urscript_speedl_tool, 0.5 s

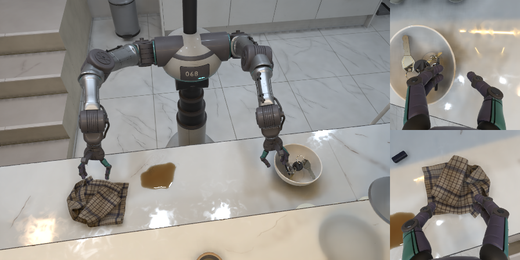R -290 761 437, -9 88 -46, -100 -6 7, 54, tips 0 -33 96, 8 32 97, -8 32 97. L 252 778 492, 26 92 -30, -96 22 -17, 33, tips 0 23 96, 8 -22 96, -8 -21 96. Camera 863, 0 78 62, 100 0 0

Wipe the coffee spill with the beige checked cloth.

speedl(in_tool([0.000, 0.000, 0.000, 0.00, 0.00, 0.00]), a=5) # right
rq_move(89) # right
set_thumb([0.000, 0.000, 0.000]) # right
set_index([0.000, 0.000, 0.000]) # right
set_middle([0.000, 0.000, 0.000]) # right
speedl(in_tool([-0.014, -0.045, -0.095, -0.39, 0.21, 0.30]), a=5) # left
rq_move(152) # left
set_thumb([0.000, 0.000, 0.000]) # left
set_index([0.000, 0.000, 0.000]) # left
set_middle([0.000, 0.000, 0.000]) # left
